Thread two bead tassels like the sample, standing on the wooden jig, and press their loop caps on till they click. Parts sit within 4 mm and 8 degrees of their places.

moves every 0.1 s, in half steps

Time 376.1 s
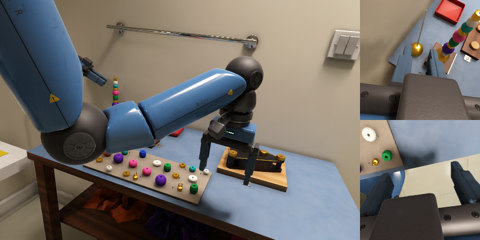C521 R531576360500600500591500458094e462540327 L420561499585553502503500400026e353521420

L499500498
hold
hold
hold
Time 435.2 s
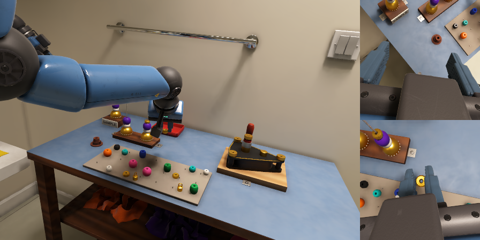C521 R492572418503577564600500496018e441514320 L403543439560577522535500406094e336514354

R441432555501528502500
R441432558501528502500
R436438559500526500500
R432444562500524500500
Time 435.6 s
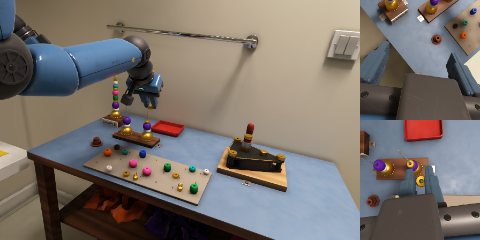C521 R478557431516577562597499475018e439514320 L403543439560577522535500406094e336514354

R429454566501520502500
R428460567501516502500
R428472565501512502500
R433482561500508500500
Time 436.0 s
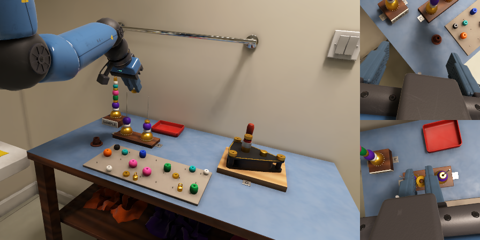C521 R462550446523577560593500464018e440513330 L403543439560577522535500406094e336514354

R450490544500504500500
R468496528
R485500513
hold
